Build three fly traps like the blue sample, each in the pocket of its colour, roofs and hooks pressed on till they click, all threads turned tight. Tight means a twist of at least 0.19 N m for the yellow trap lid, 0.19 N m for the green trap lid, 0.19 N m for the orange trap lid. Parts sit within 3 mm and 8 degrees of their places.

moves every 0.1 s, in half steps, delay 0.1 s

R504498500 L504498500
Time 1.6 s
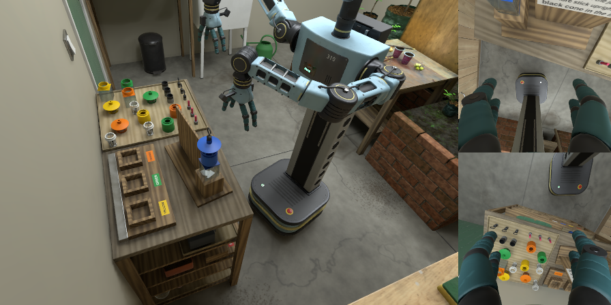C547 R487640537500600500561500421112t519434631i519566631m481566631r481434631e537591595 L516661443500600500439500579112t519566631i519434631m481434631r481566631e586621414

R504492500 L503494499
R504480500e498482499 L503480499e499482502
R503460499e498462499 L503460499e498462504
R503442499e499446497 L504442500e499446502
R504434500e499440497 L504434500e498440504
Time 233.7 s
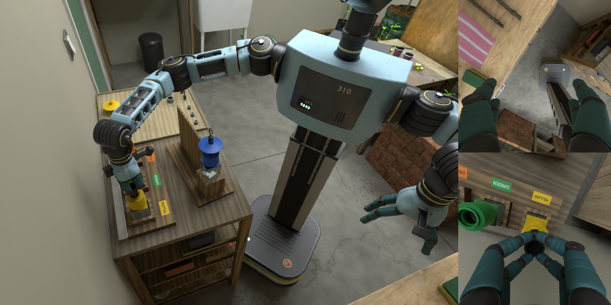C547 R434675371500600500562500422003t518490629i519509630m481509630r481491630e463619442 L601639322500600500416500555112t519566631i519434631m481434631r481566631e675602333

R504526502i503483491m503481490r503519490
R501518503i503483491m503481490r503519490
R501510503i503483491m503481490r503519490
Ri503483491m503481490r503519490
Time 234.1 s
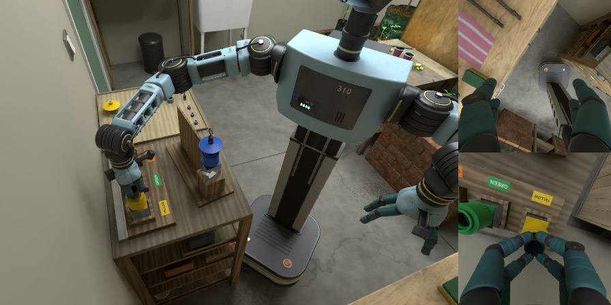C547 R434679371500600500562500422003t518490629i519509630m481509630r481491630e464620441 L601639322500600500416500555112t519566631i519434631m481434631r481566631e675602333

Ri503483491m503481490r503519490
Ri503483491m503481490r503519490
Ri503483491m503481490r503519490
Rt499511495i503483491m503481490r503519490
R502500501i503483491m503481490r503519490
R502502501i503483491m503482490r503519490
R502506501i503483491m503482490r503519490
R501510503i503482491m503482490r503519490
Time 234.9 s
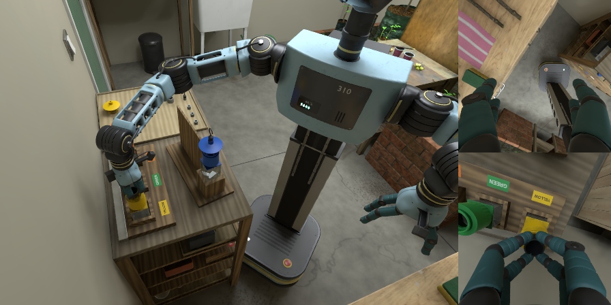C547 R434680371500600500562500422003t519490629i519509630m481509630r481491630e464621441 L601639322500600500416500555112t519566631i519434631m481434631r481566631e675602333

R501510503i503483491m503482490r503519490
Ri503483491m503482490r503519490
R502506501i503483491m503482491r503519490
R502508501i503483491m503482491r503519490
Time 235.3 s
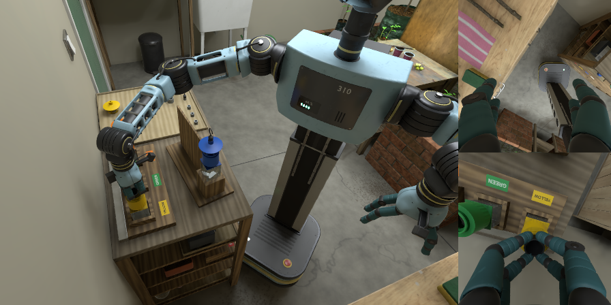C547 R434682371500600500562500422003t519490629i519509630m481509630r481491630e464621441 L601639322500600500416500555112t519566631i519434631m481434631r481566631e675602333

R502512501i503483491m503482490r503519490
R501500503i503483491m503482490r503519490
Ri503483492m503482491r503519490
Ri503483492m503482491r503519490
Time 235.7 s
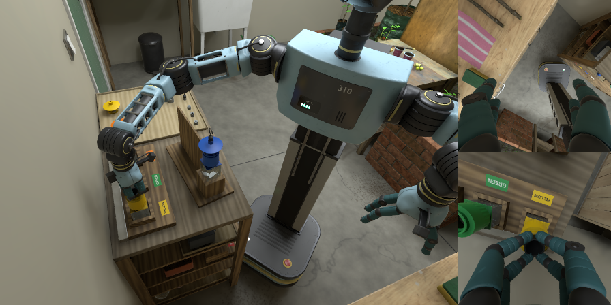C547 R434682371499600500562500422003t519490629i519509629m481509630r481491630e464621441 L602639323500600500416500555112t519566631i519434631m481434631r481566631e675602333

Ri503483492m503482491r503519490
Ri503483491m503482490r503519490
Ri503483491m503482490r503519490
Rt499508497i502487495m502487494r502514494
Rt500502499i501496498m501496498r501504498
Rt500499500i500501500m500501500r500499500
